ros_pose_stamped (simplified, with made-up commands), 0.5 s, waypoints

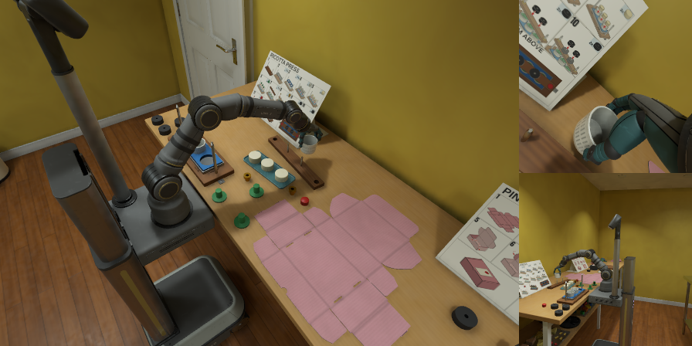R 647 -63 984, 0 0 -100, 99 -13 0, 60, tips 13 3 105, 20 76 106, 5 76 105. Base. Camera -78 -744 1780, 41 58 -71, 82 -58 0
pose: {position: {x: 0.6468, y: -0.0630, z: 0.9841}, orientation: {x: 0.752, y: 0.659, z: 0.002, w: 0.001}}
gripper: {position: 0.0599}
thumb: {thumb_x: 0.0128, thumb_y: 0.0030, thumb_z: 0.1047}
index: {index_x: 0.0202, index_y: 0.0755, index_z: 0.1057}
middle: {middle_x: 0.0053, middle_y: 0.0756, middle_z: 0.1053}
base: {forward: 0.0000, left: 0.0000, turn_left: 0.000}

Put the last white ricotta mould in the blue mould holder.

pose: {position: {x: 0.5607, y: -0.0277, z: 0.9801}, orientation: {x: 0.752, y: 0.660, z: 0.000, w: -0.001}}
gripper: {position: 0.0453}
thumb: {thumb_x: 0.0129, thumb_y: 0.0114, thumb_z: 0.1049}
index: {index_x: 0.0199, index_y: 0.0717, index_z: 0.1059}
middle: {middle_x: 0.0053, middle_y: 0.0704, middle_z: 0.1048}
base: {forward: 0.0001, left: 0.0000, turn_left: 0.000}
